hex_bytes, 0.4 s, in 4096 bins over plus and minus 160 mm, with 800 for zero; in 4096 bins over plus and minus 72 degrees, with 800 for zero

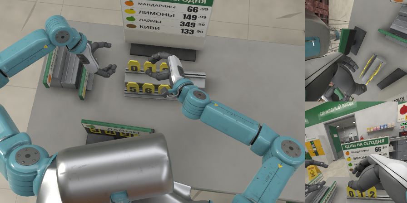R -5 1169 562, -76 57 31, 29 -14 95, 23, tips 15 27 125, 21 65 125, 4 65 125. L -140 1170 596, 62 61 50, -11 -56 82, 52, tips 15 -13 124, 21 -80 125, 4 -80 126. Base. Camera 1440, 0 94 35, 100 0 0

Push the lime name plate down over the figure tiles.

done
